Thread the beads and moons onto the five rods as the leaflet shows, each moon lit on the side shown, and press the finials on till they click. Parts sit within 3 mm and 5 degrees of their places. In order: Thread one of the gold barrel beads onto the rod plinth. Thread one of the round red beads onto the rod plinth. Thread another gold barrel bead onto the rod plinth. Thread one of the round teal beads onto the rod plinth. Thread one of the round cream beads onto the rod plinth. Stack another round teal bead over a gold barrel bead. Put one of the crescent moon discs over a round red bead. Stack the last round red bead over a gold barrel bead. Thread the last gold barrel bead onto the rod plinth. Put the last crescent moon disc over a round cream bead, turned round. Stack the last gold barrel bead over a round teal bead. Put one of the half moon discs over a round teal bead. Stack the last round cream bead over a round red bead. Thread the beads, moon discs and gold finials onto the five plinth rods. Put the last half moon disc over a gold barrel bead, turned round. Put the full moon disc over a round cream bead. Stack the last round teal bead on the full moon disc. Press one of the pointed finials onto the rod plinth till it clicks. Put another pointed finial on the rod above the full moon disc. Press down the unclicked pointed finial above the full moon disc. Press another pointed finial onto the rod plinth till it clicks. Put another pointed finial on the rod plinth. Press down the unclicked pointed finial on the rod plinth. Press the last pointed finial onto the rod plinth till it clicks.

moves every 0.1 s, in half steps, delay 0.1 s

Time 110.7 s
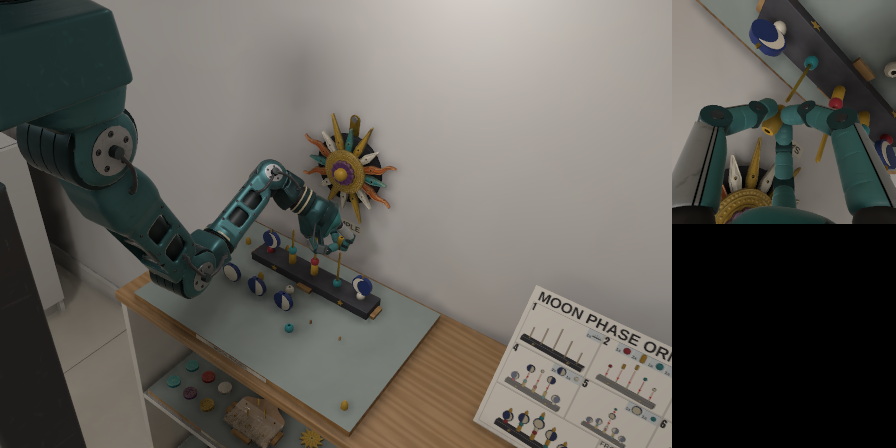C536 R515694502541587529414525545009t500484652i505503646m486508652e446661436

hold
hold
R500500500502500498500
R500500502506500496500
R502504502506500496500
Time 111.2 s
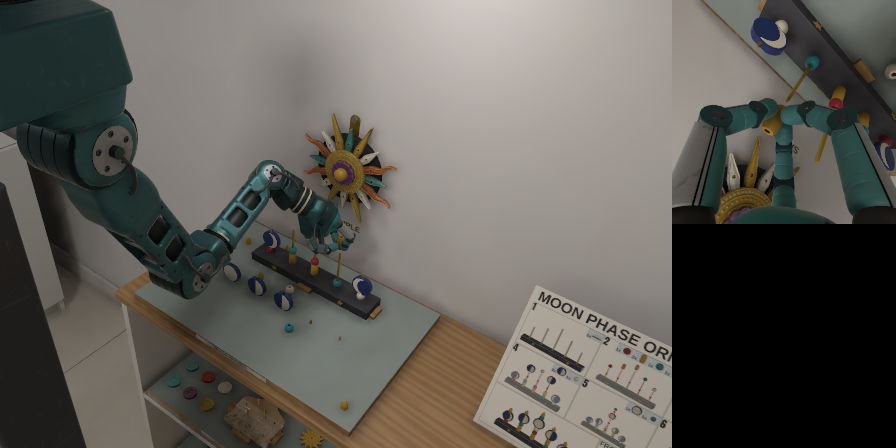C536 R515694502541586530414526545009t500484652i505503646m486508652e445661436

R502508500
R500510498
R500510500
R500512500
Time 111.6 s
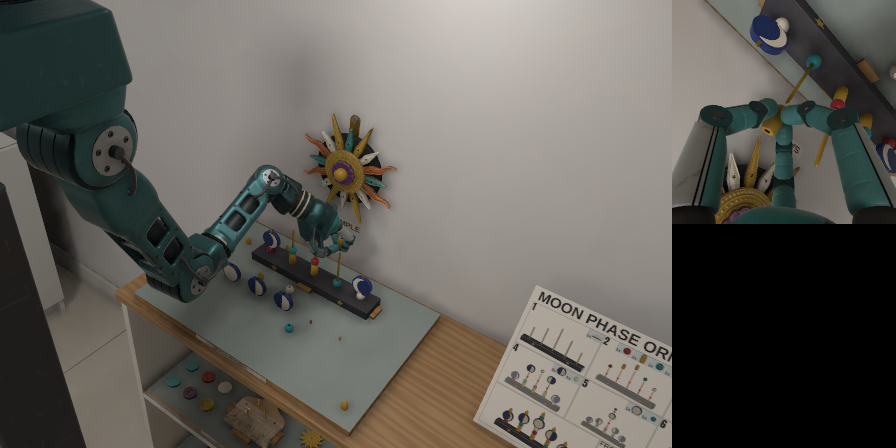C536 R515696503543585532415526545009t500484652i505503646m486508652e445662434

R500512500
R500512500
R500512500
R500510500m510492494
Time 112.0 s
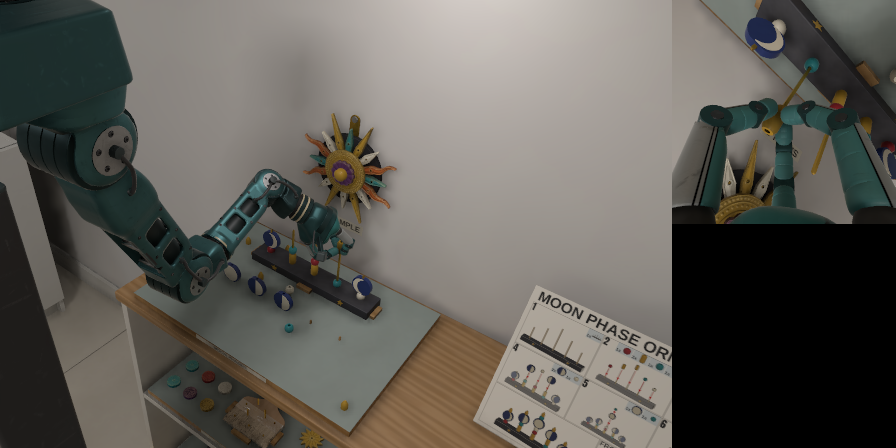C536 R515699503543585532415526545009t500484652i505503646m486508652e445662434

Rm510492494
Rm510492494
Rm510492494
Rm510492494
R500506500m510492494
R500524500m510492494
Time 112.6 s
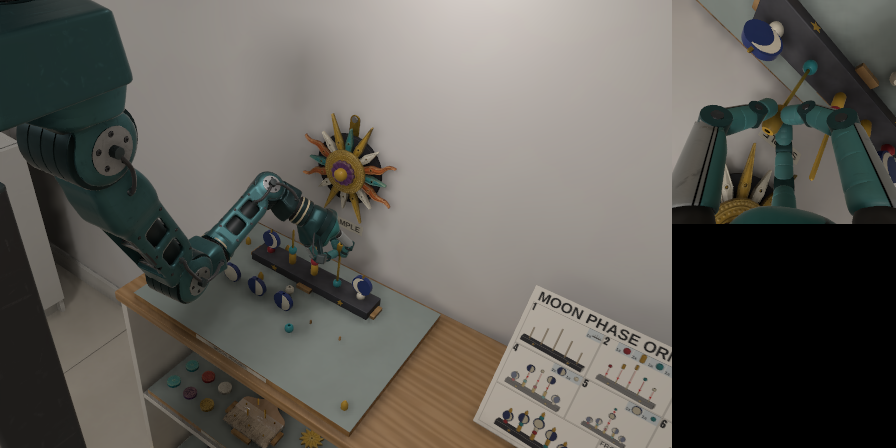C536 R515700503543585532415526545009t500484652i505503646m486508652e445662434

R500544500m510492494
R500562498m510492494
R500568500m510492494
R500562500m510492494
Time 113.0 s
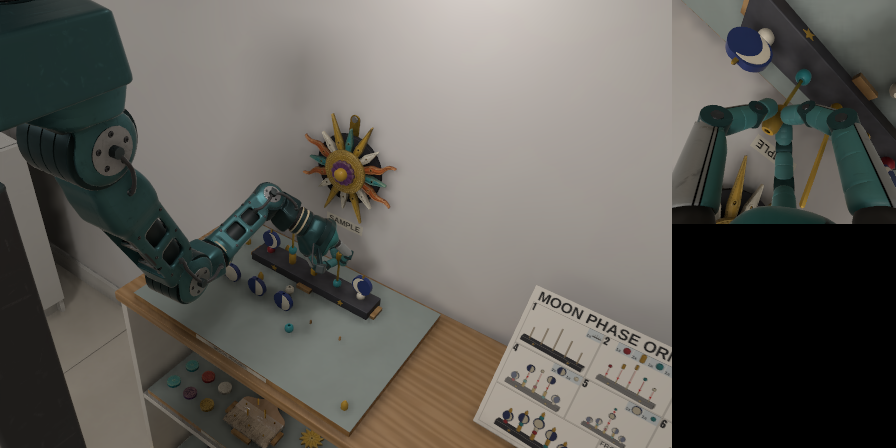C536 R515710503543585532415526545009t500484652i505503646m486508652e445662434

R498548500m510492494
R498530500m510492494
R500514500t500506498m506495497
Rt500501500m501499500
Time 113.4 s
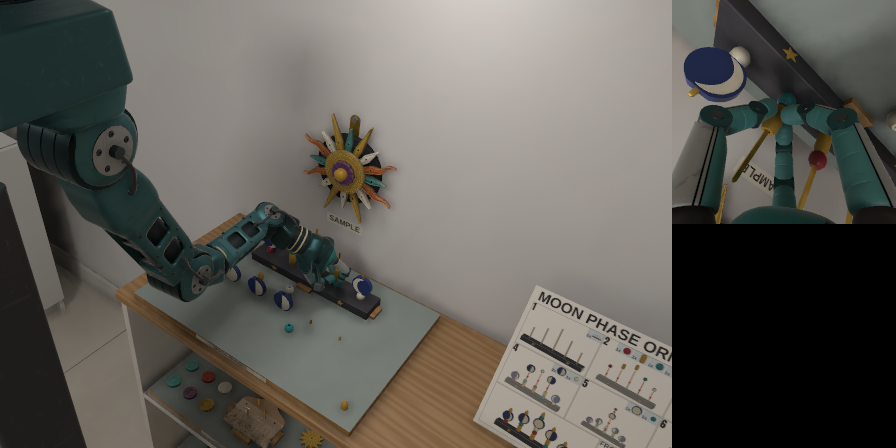C536 R515719503543585532415526545009t500484652i505503646m486508652e445661435

Rt500499500i501500500m499500500
Rt500499499i502501500m499501499
Rt500498499i503502500m499501499
Rt500498500m498501500
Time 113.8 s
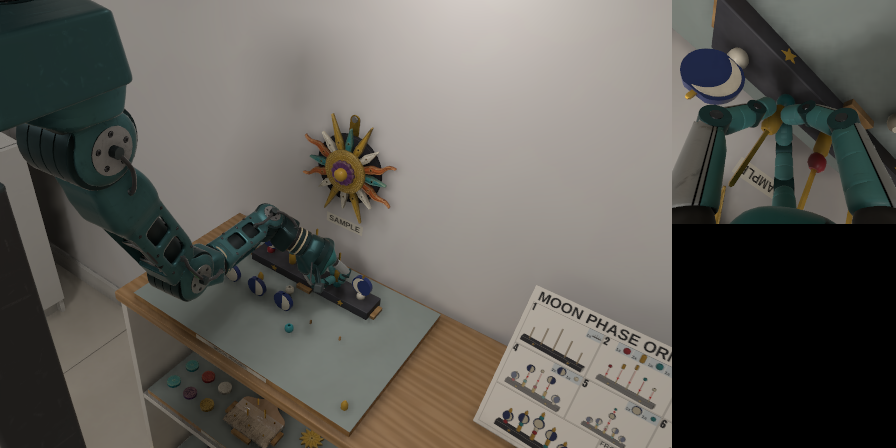C536 R515719503543585532415526545012t500482652i506503646m484509652e445661435

Rt500494500i508504503m495503500
Ri510506505
Rt500496500i510506505
Rt500499501i508504504
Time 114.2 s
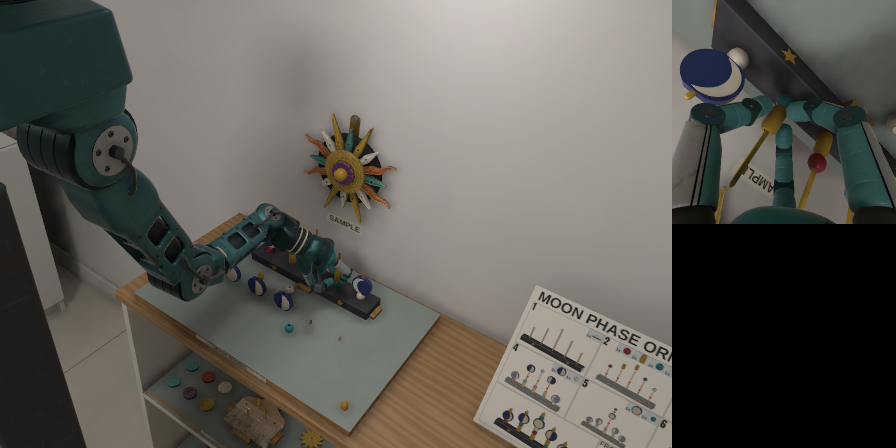C536 R515719503543585532415526545026t500476652i514508649m480512652e445661435

Ri505503502m499500501
hold
hold
R500490500t500499500i502501500m499500500
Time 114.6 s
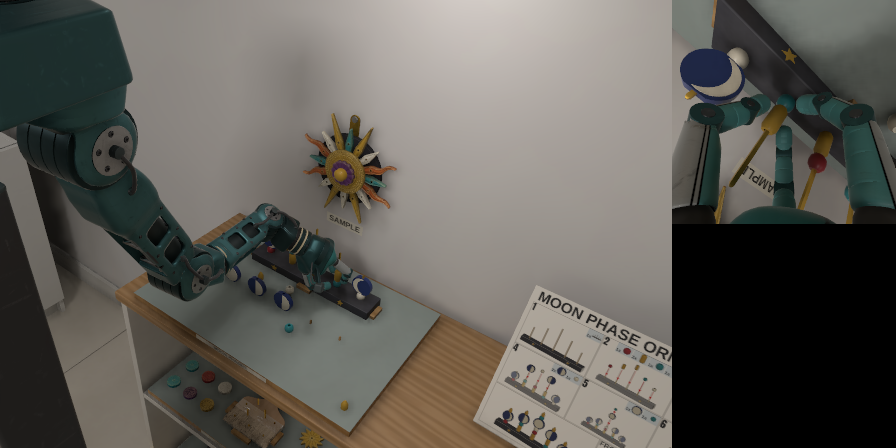C536 R515719503543585532415526545032t500476653i520512652m479512653e445661435

R500480500t500498500i502501500m499501500
R498476498i502501500
R496478494
R495482488500500502500
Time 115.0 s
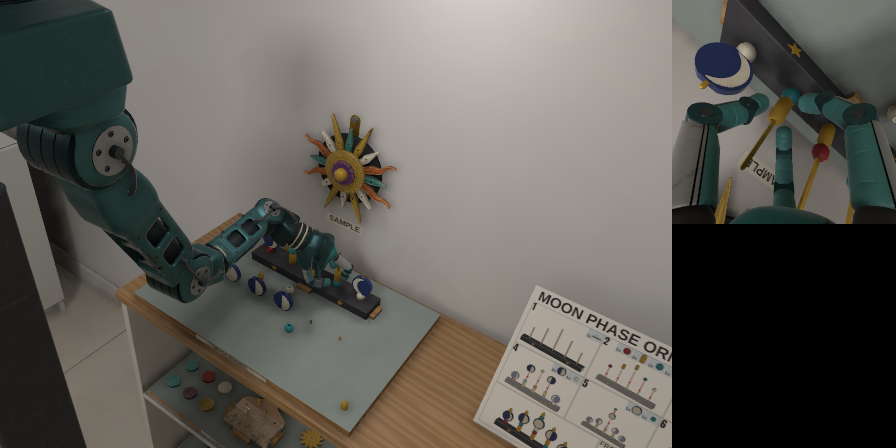C536 R515715502543585532415526545035t500474653i522513652m478513653e444662434

R491488481498498504500
R487494477498496506500
R481498475496496508500
R470502470489492511500
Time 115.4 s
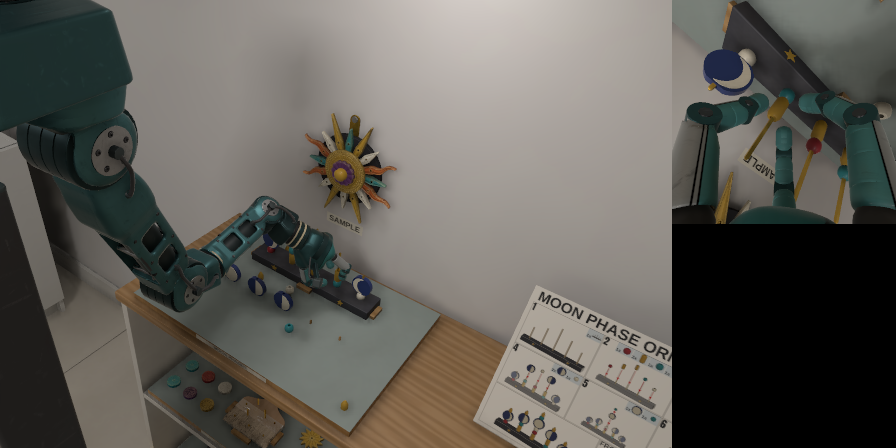C536 R512713498539586531413524543035t500474653i522513652m478513653e443664430

R460504470485488517500
R455504478481486519500
R455504486477484521500
R456502494477484521500
